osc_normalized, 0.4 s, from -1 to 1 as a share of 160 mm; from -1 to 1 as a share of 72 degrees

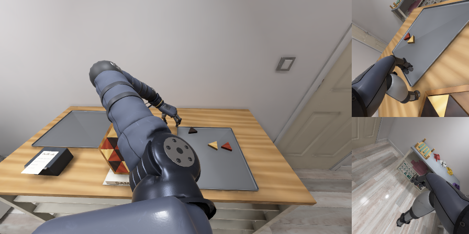R 598 -216 414, 0 0 -100, 100 0 0, 96, tips 15 -12 123, 21 106 124, 4 106 125, -13 107 122, -28 104 102. L 149 691 81, 13 6 -99, -88 46 -9, 55, tips 15 -12 124, 23 -82 125, 6 -82 125, -10 -41 65, -21 -39 59. Base. Head 80 37. Camera 66 86 596, 14 78 -61, 98 -18 0

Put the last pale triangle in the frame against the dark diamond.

[0.000, 0.000, 0.000, 0.000, 0.000, 0.000, -1.00, 0.000, 0.000, 0.000, 0.000, 0.000, 0.000, 0.000, 0.000, 0.000, 0.000, 0.000, 0.000, 0.000, 0.000, 0.000, 0.586, -0.337, -0.001, 0.062, -0.012, -0.301, -0.13, 0.000, 0.000, 0.000, 0.000, 0.000, 0.000, 0.000, 0.000, 0.000, 0.000, 0.006, 0.004, 0.000, 0.000, 0.000, 0.000, 0.000, 0.000, 0.000, 0.000]
